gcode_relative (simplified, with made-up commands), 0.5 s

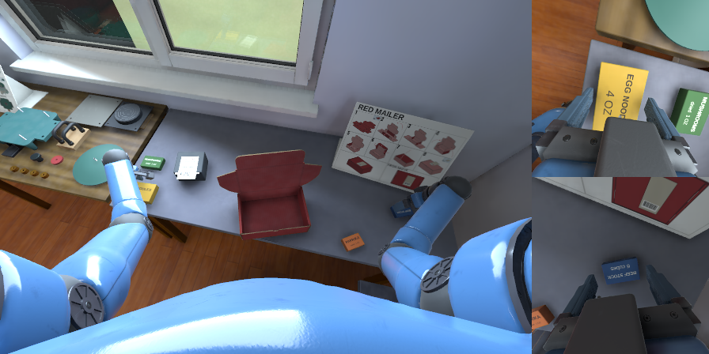R 423 -575 58, 17 2 -99, 12 -99 0, 89. L 551 532 44, 4 25 -97, 98 -19 -1, 94. Base. Head -2 59. Camera 98 -3 867, 51 -2 -86, -4 -100 0

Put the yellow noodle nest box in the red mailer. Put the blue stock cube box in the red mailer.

T1 G91 G1 X0.1 Y-0.3 Z-37.3 A-0.2 B-0.2 C-0.2 S79.5
T2 G91 G1 X-0.7 Y0.3 Z-23.4 A0.3 B-0.1 C-0.3 S87.7
